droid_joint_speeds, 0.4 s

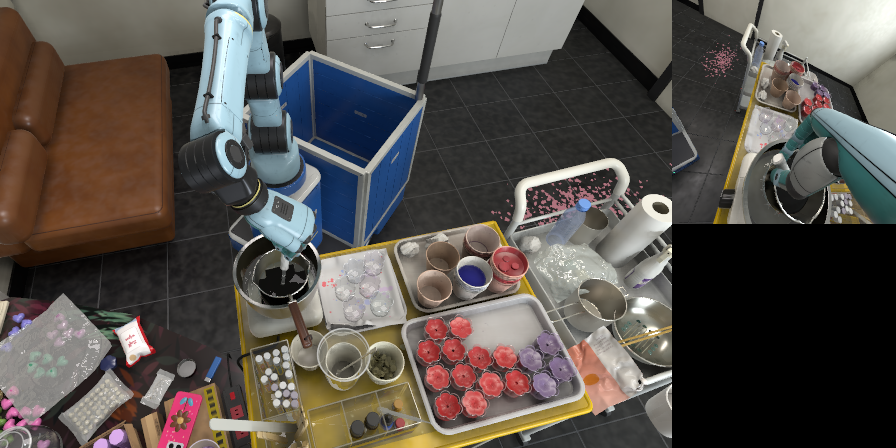R joints -34 11 -3 88 27 82 -83, 652 376 1068, 4 -17 -98, -41 89 -17, 4, tips 18 40 148, 19 69 149, 8 54 75, -12 51 67, -26 49 61. Camera 979 690 1784, -48 -29 -83, -53 85 0

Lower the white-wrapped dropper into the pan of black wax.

[0.00, 0.00, 0.00, 0.00, 0.00, 0.00, 0.00, 0.95, -0.001, -0.018, 0.004, -0.001, 0.019, 0.004, 0.000, 0.000, 0.000, 0.000, 0.000, 0.000, 0.000, 0.000, 0.000]
